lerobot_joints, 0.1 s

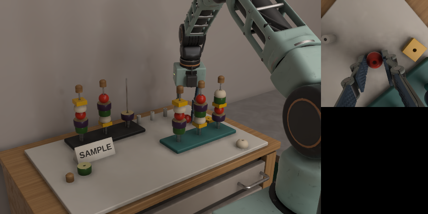R joints 11 54 -11 72 10 49 3, 646 -196 39, 10 -5 -99, -44 -90 0, 29. Torso joints 435. Base. Camera -242 476 517, 78 -50 -37, -54 -84 0
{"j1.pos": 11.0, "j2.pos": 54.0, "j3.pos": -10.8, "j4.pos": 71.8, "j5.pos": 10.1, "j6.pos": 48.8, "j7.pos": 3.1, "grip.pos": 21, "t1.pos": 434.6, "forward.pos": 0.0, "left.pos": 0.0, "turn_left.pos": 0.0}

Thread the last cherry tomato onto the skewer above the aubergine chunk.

{"j1.pos": 10.8, "j2.pos": 53.0, "j3.pos": -10.9, "j4.pos": 71.9, "j5.pos": 10.0, "j6.pos": 49.5, "j7.pos": 3.3, "grip.pos": 20, "t1.pos": 434.7, "forward.pos": 0.1, "left.pos": 0.0, "turn_left.pos": 0.0}
